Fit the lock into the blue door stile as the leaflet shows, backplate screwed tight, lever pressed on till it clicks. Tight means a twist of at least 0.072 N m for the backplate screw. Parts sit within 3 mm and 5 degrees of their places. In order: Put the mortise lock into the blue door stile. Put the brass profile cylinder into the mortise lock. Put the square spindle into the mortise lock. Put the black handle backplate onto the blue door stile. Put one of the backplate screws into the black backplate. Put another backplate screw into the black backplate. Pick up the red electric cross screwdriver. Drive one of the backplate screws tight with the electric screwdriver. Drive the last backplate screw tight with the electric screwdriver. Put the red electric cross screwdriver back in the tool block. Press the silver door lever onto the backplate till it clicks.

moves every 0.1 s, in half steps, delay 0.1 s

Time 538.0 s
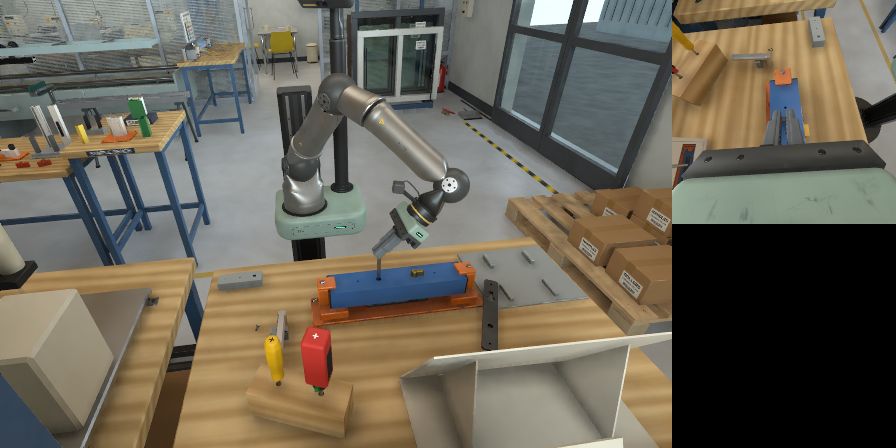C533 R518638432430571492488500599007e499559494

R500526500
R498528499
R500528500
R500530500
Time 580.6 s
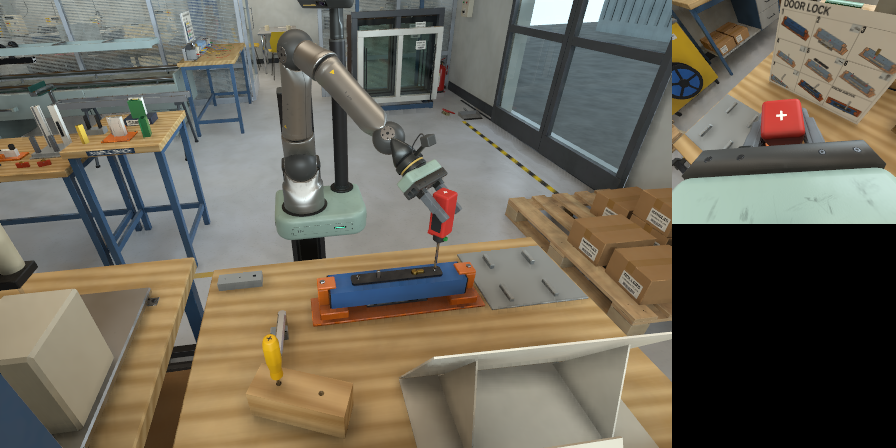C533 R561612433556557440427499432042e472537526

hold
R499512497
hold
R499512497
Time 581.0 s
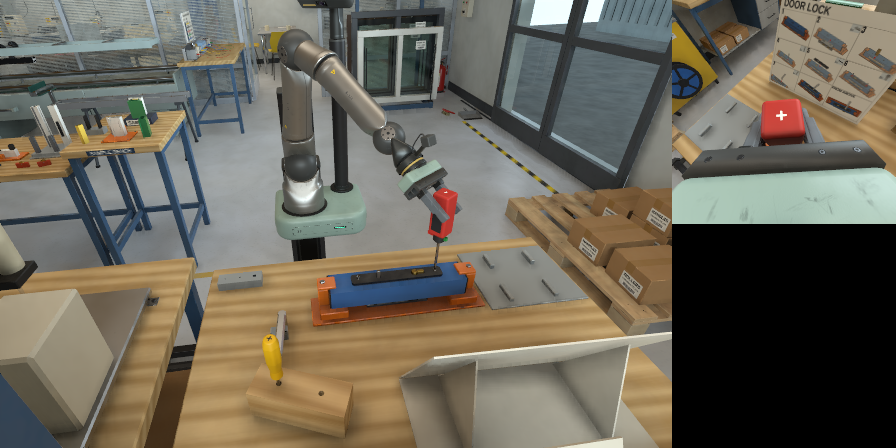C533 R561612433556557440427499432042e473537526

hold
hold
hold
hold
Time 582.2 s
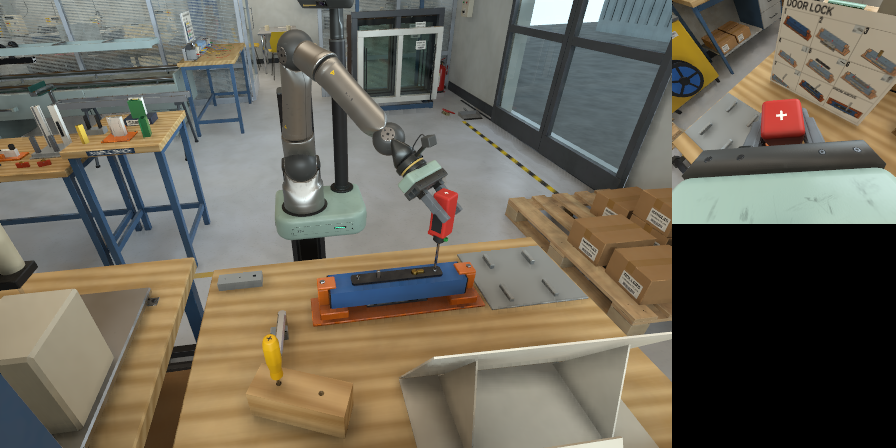C533 R561613433557557440428499431042e472537525

hold
hold
hold
R497506497
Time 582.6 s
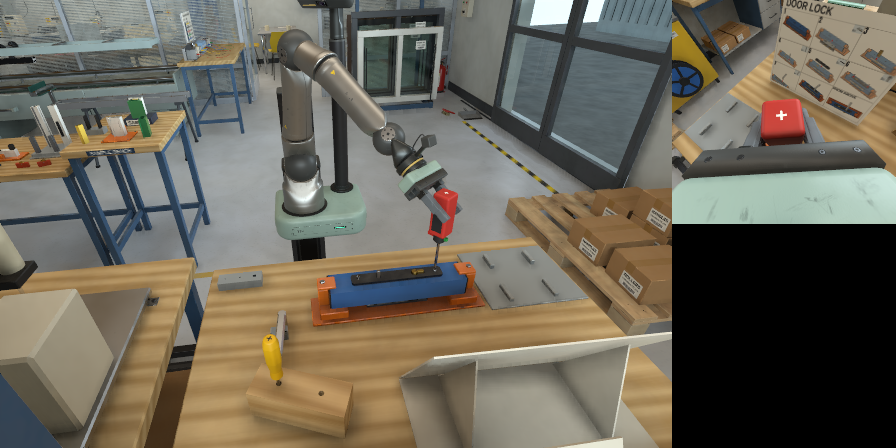C533 R561613433556557440428499431042e472537525

R497502497503502499500
R497494497503500499500
R496484499503500499500
R496466500
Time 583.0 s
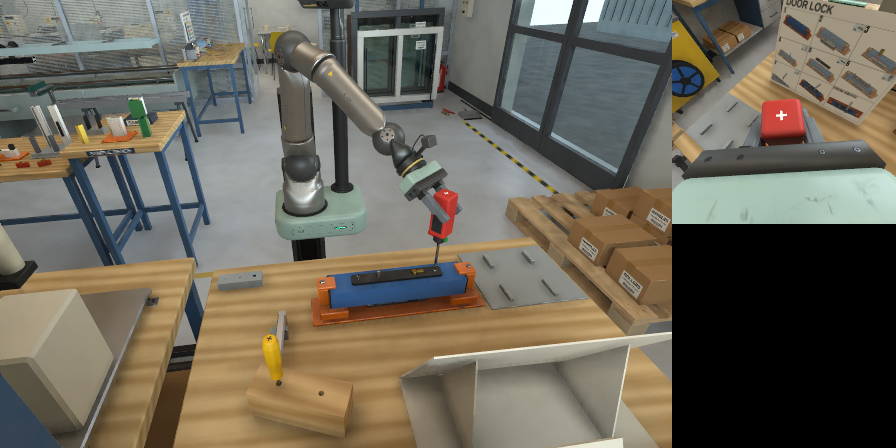C533 R561613432557558441428500431042e470538524

R489454500500504500500
R464460493500518500500
R438468489500532500500
R416478490500544500500
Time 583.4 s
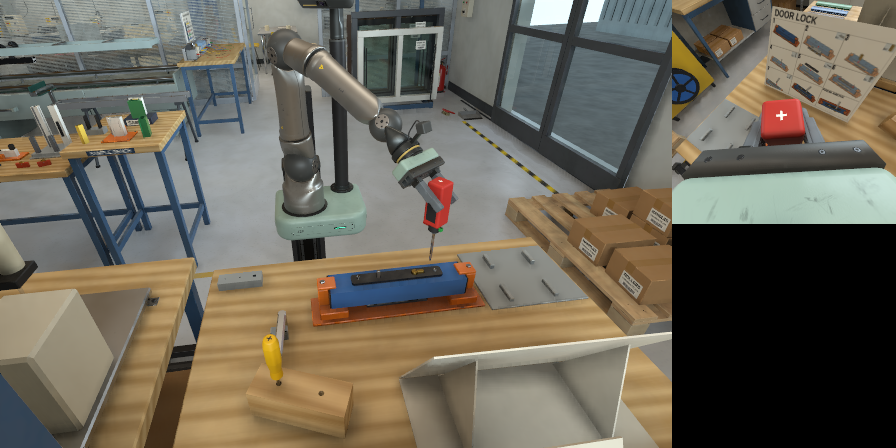C533 R555604431551558436422500438042e465537526

R401488484500552500500
R396492486500554500500
R394498486500554500500
R394504486499554502500
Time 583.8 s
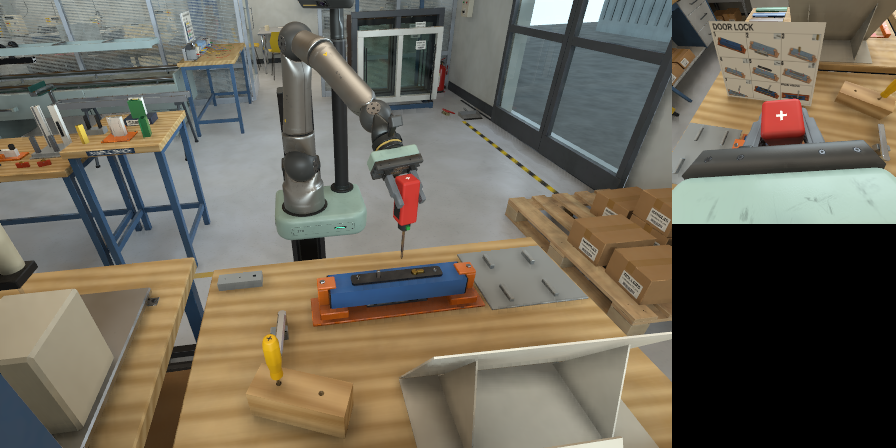C533 R533601428523558422404501472042e471534542

R395508488499554502500
R405516490500550500500
R417522492500542500500
R446528495500528500500
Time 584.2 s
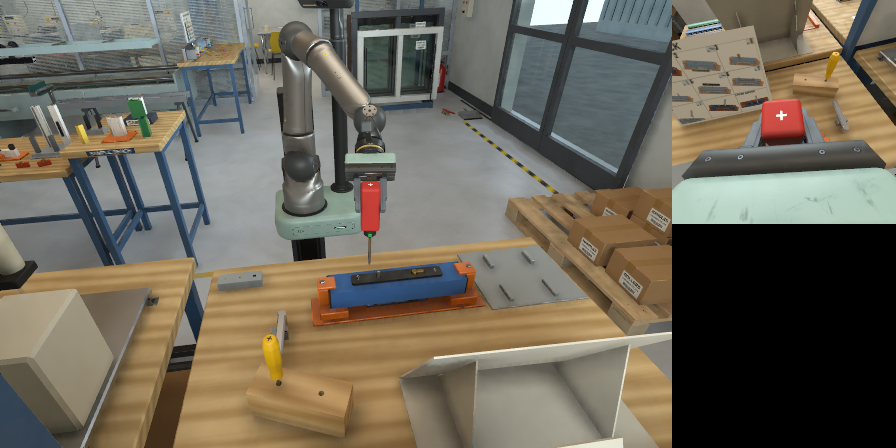C533 R512604426492558419401500510042e471534544

R473530498500514500500
R492520499
hold
hold
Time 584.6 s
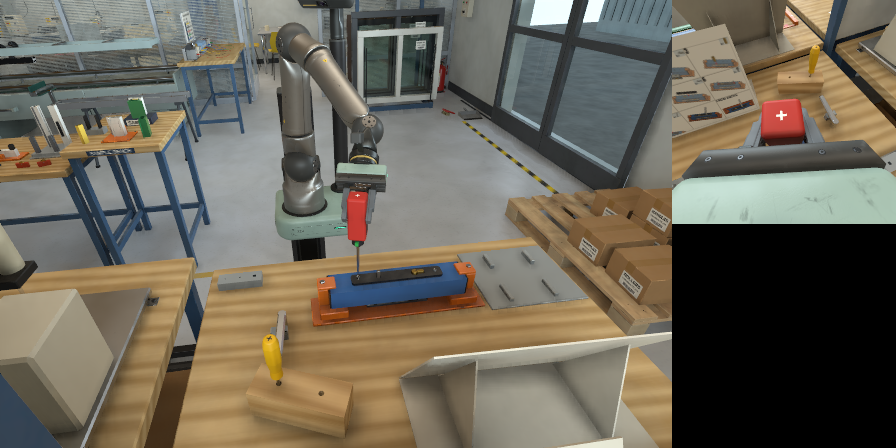C533 R506609425484558420402500520042e470535539

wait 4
R500504500
R500514500497500501500
R500520500
R500516500
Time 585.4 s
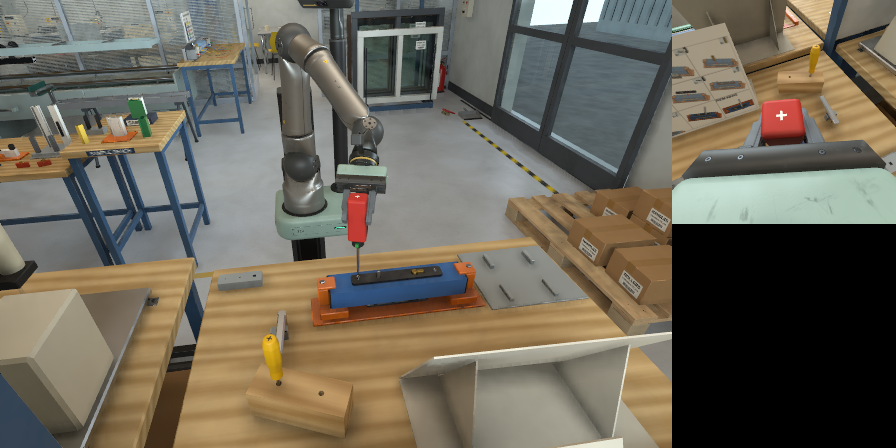C533 R506610425484557419402500520042e470535538

R500516500
hold
hold
hold
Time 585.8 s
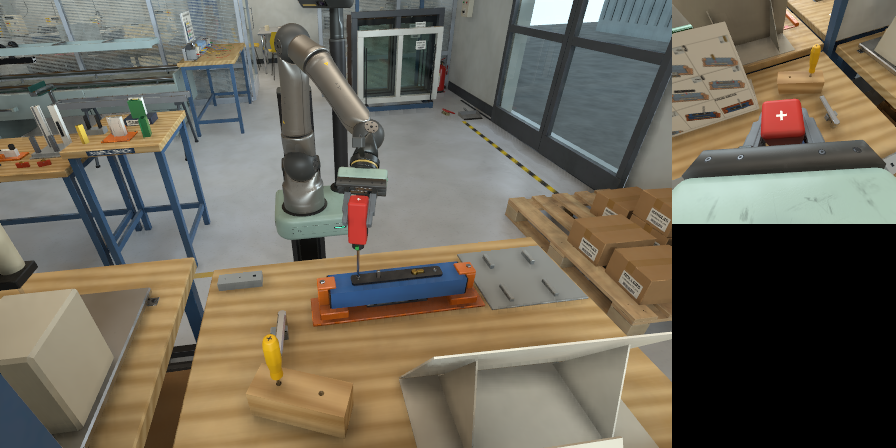C533 R506611425483556419402499520042e469535536

R498514499
hold
hold
hold
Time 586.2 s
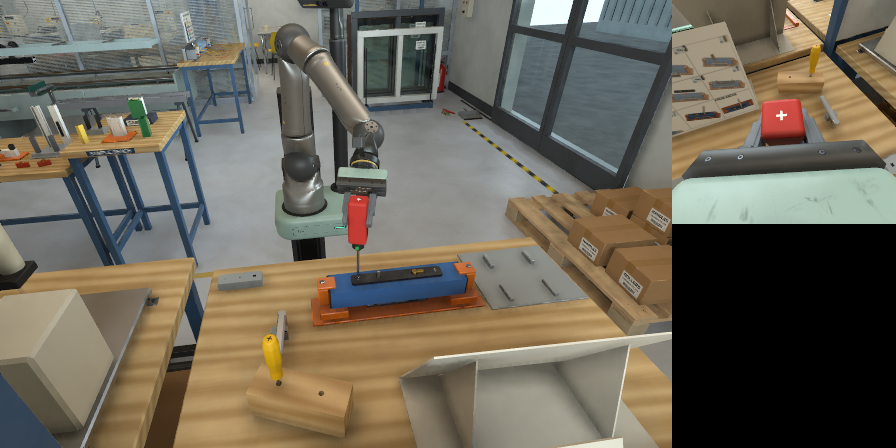C533 R506611425483556419402499520042e469535537

hold
hold
hold
hold
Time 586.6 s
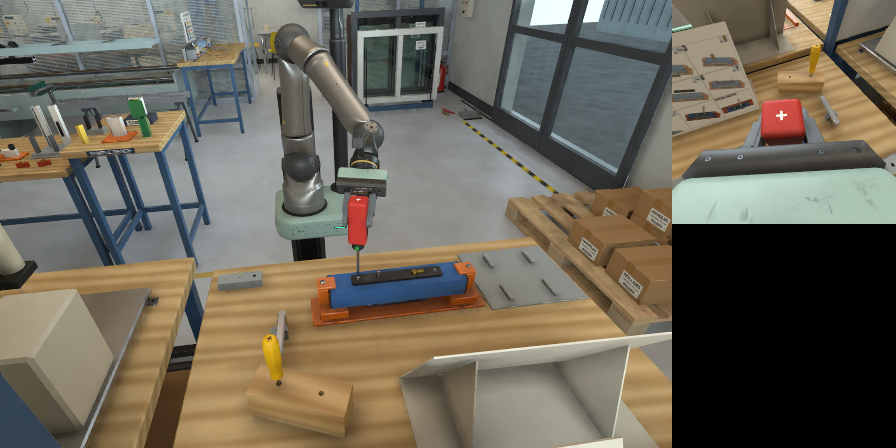C533 R506612425483556419402499520042e469535537

R498514499
hold
hold
hold
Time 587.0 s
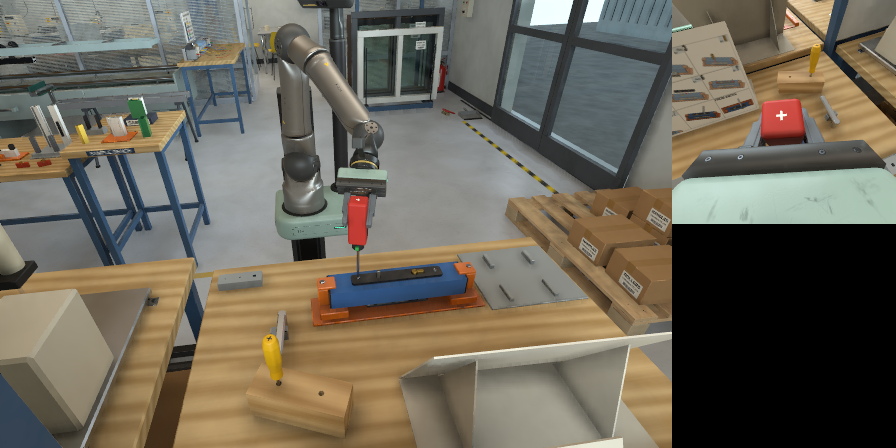C533 R506612425484556419402500519042e469535536

hold
R498514499
hold
hold
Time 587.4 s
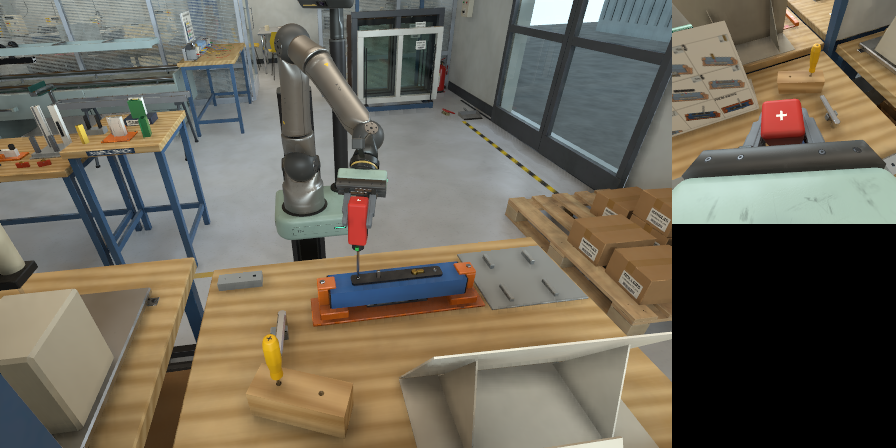C533 R506612425484556419402500520042e469535536

R499514497
hold
hold
hold
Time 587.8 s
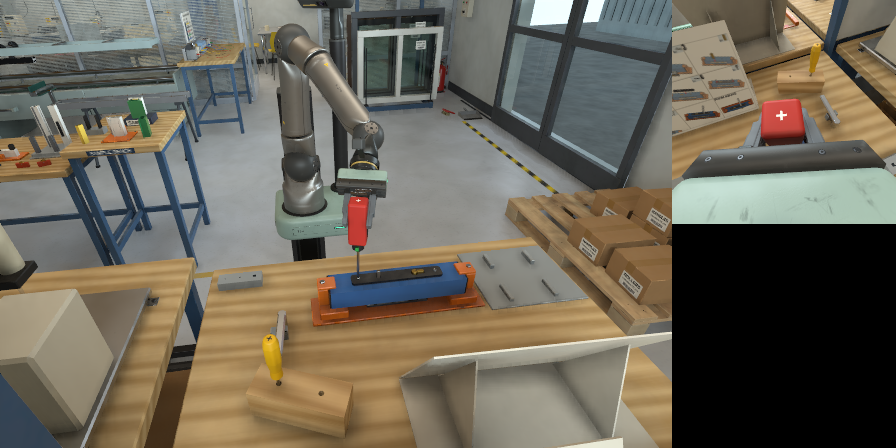C533 R506612425484556419402499520042e469535536

R498514499
hold
hold
hold
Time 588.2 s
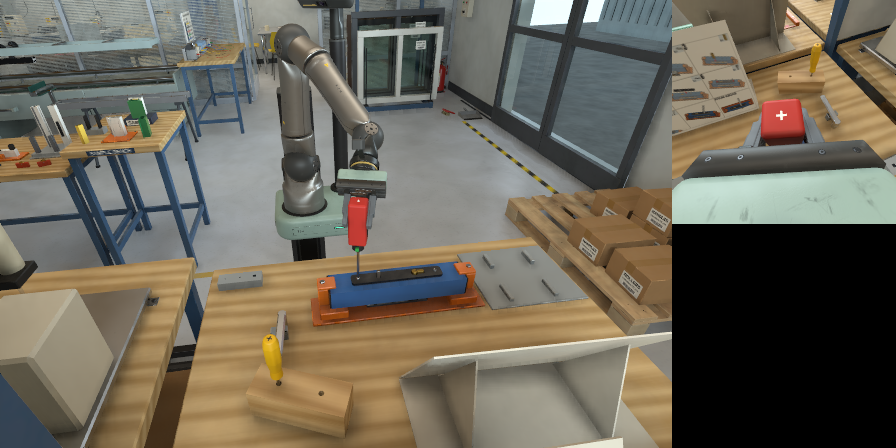C533 R506613425484556419402500519042e469535536

R498514499
hold
hold
hold
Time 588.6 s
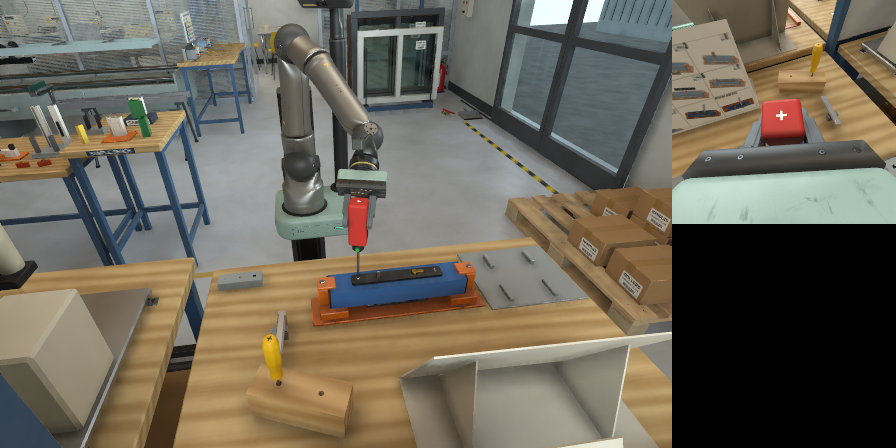C533 R507613425485556419402499518042e469535536

hold
hold
hold
hold
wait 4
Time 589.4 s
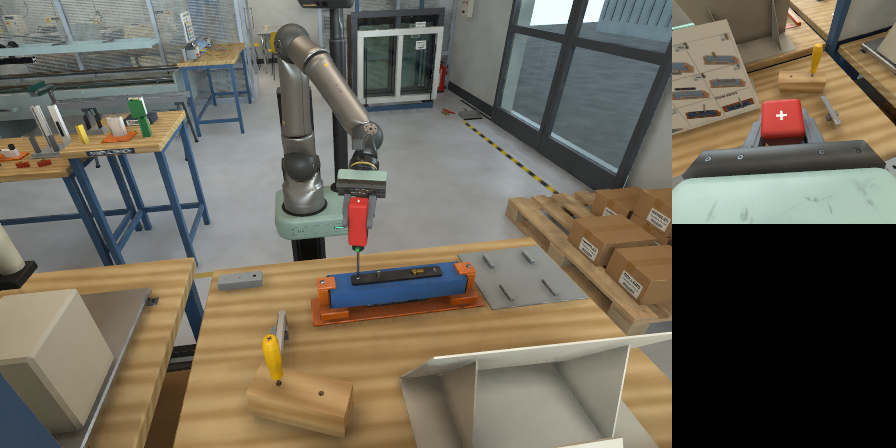C533 R507613425485556419402499518042e469535536

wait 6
R498508499
R498504499503500499500
R498496499
R498486499501500498500
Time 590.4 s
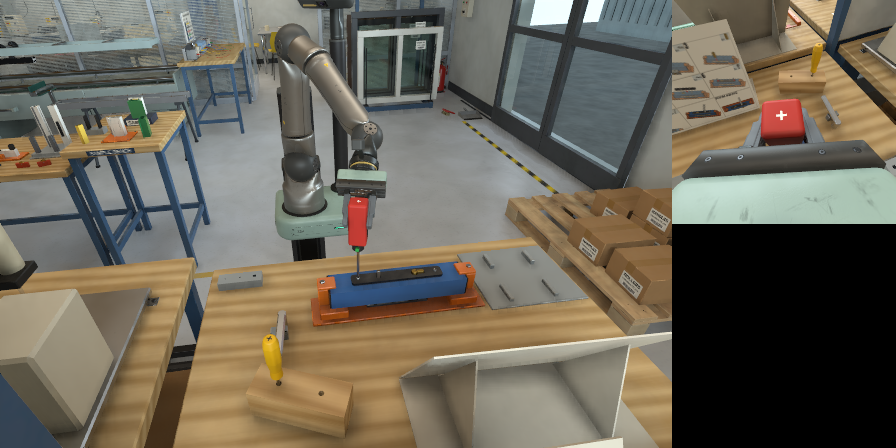C533 R506613425485556419402500518042e469535537

R499468497
R498452489500500500500
R488466457
R477478425500502500500
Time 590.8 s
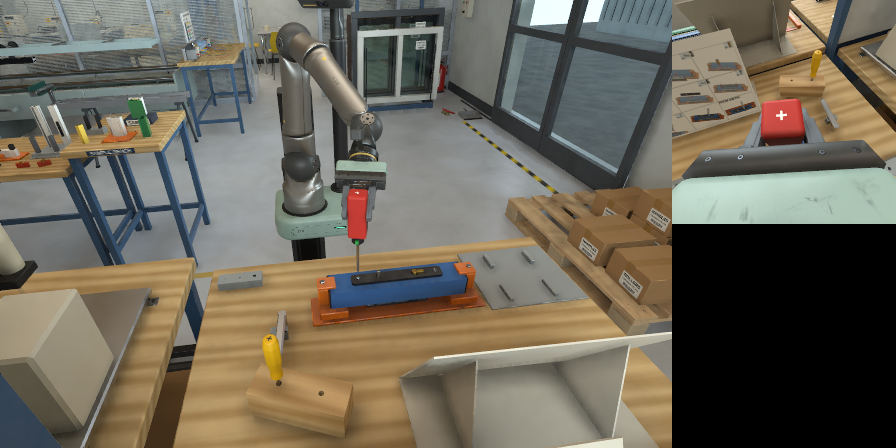C533 R506606422485557419402500518042e470535540

R470490403500504500500
R468496392500504500500
R468502387498504499500
R468506387498504499500
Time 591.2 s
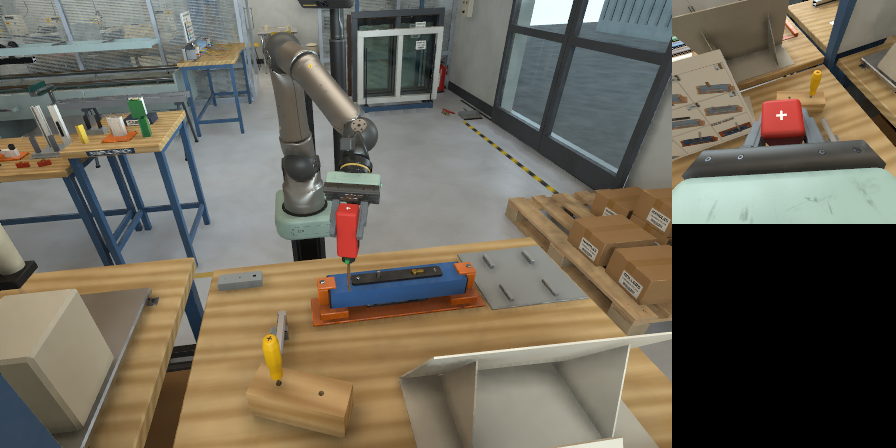C533 R499604400483558420402500521042e464538522

R468508387498504499500e473548400
R466510387500504500500
R466514387500504500500
R471516391497504501500
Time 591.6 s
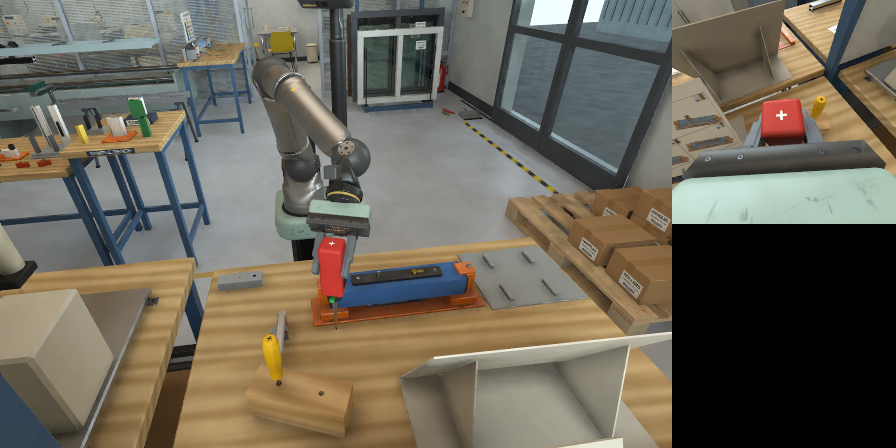C533 R491606375480558421403500524042e459549499

R472522400497504501500
R475526414
R486526441
R492526469498500499500
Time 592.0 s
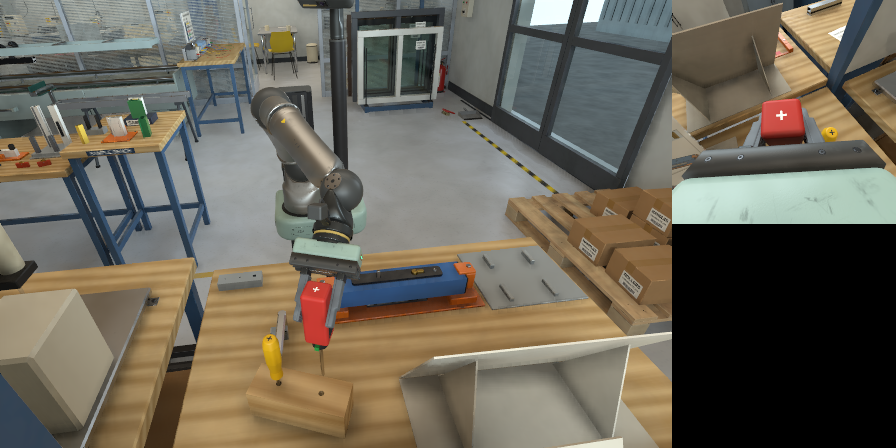C533 R485612354478557421404499527042e459563482

R498514489
R501502498500500500500
hold
hold
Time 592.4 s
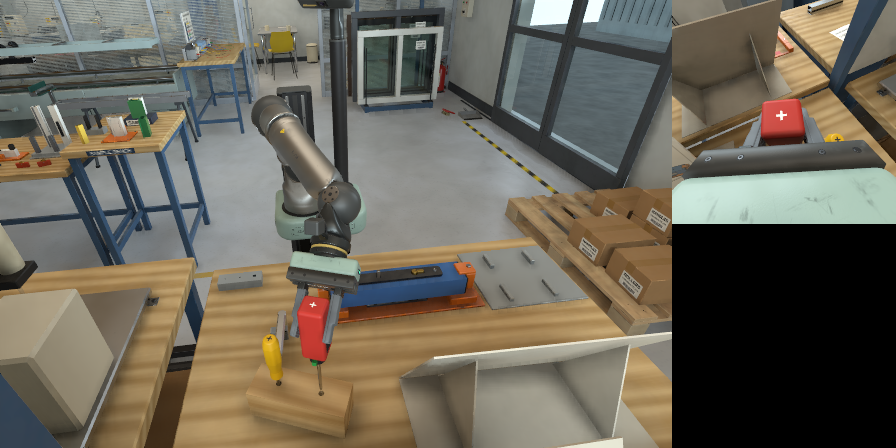C533 R485615351478557421404500527042e459567478

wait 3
R500504500
R500510500e495504496
R502514501e495506496
R499514502498502499500
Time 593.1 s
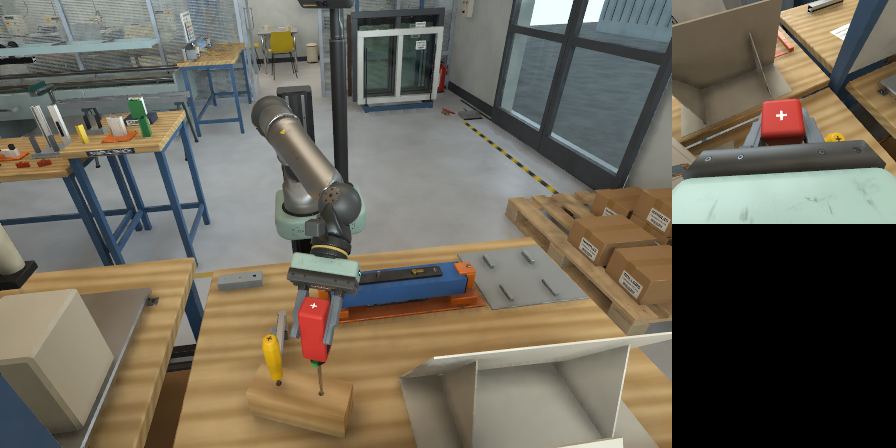C533 R485616351478557421404500527042e459567478

R499516502
R502522501500500500500
R500534500
R500546500
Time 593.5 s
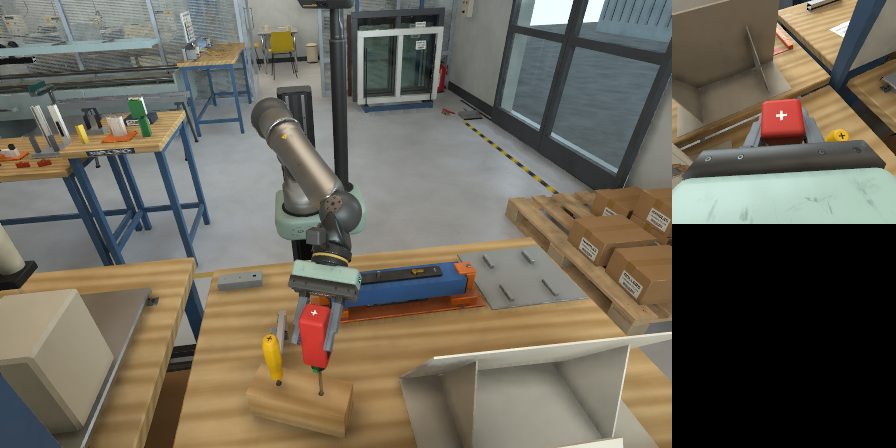C533 R485620351477557421404500527042e459568477

R499548502
R501542503
R502530501
R502520501
